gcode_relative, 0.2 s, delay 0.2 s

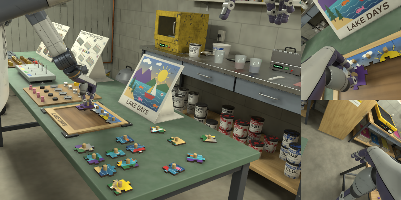R 607 -13 469, 0 0 -100, 100 0 0, 96, tips 15 -12 123, 21 106 124, 4 106 125, -13 107 122, -28 104 102. L 329 674 53, 0 -1 -100, -82 -57 0, 1, tips 15 -35 124, 16 -56 126, 7 -45 63, -10 -42 56, -22 -42 51. Camera 247 -568 478, 27 91 -31, 96 -26 7

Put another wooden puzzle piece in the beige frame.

T2 G91 G1 X0.7 Y0.1 Z-2.6 A0.0 B0.0 C0.0 S0.0
T2 M100 (thumb) -0.7 5.5 2.0
T2 M100 (index) -0.8 -5.2 2.3
T2 M100 (ring) 0.0 -1.1 -0.2
